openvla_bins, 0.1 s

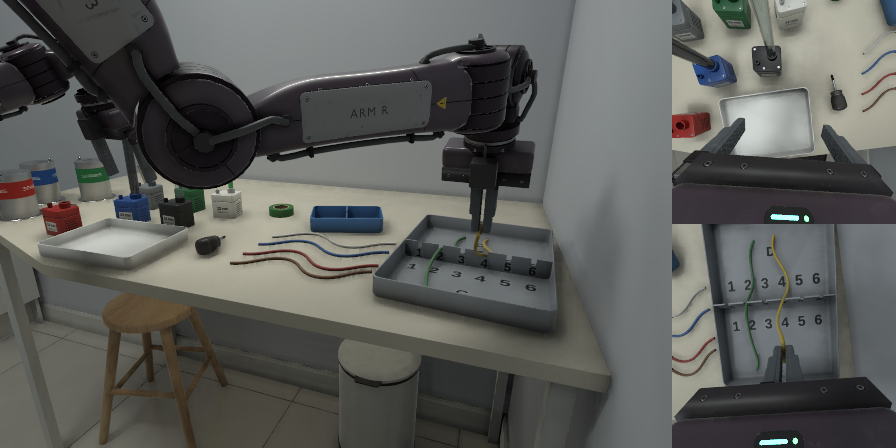R 214 -3 600, 11 84 53, 90 13 -41, 5. L -390 -99 773, 13 86 50, 85 16 -50, 110. Camera 1123, 0 -95 -32

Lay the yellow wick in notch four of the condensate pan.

126 141 125 122 127 132 0 128 128 128 128 128 128 255
